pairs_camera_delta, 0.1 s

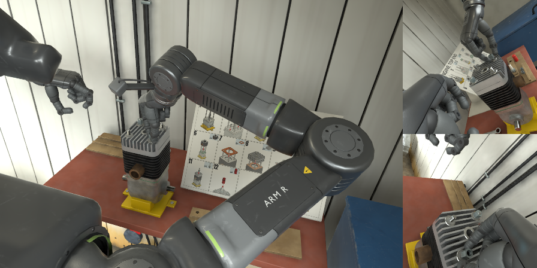R -120 1 723, -6 85 52, -44 -49 75, 6, tips 15 32 124, 16 62 126, 7 43 69, -10 40 62, -22 40 56. L -315 -58 779, 33 81 49, -94 29 16, 17, tips 17 -24 106, 17 -69 108, 6 -43 74, -10 -41 66, -22 -39 60. Base. Camera 633, 5 -85 -52

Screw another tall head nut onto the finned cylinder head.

R: position x=+0 y=+5 z=-7 rotation rx=+0.0 ry=+0.1 rz=-0.3 thumb thumb_x=+0 thumb_y=+0 thumb_z=+0 index index_x=+0 index_y=+0 index_z=+0 middle middle_x=+0 middle_y=-1 middle_z=+1 ring ring_x=+0 ring_y=+0 ring_z=+2 little little_x=+0 little_y=+0 little_z=+3 | L: position x=+0 y=+0 z=+0 rotation rx=+0.0 ry=+0.0 rz=+0.1 grip=+1 thumb thumb_x=+0 thumb_y=+0 thumb_z=+0 index index_x=+0 index_y=+0 index_z=+0 middle middle_x=+0 middle_y=+0 middle_z=+0 ring ring_x=+0 ring_y=+0 ring_z=+0 little little_x=+0 little_y=+0 little_z=+0 | base forward=+0 left=+0 turn_left=+0.0
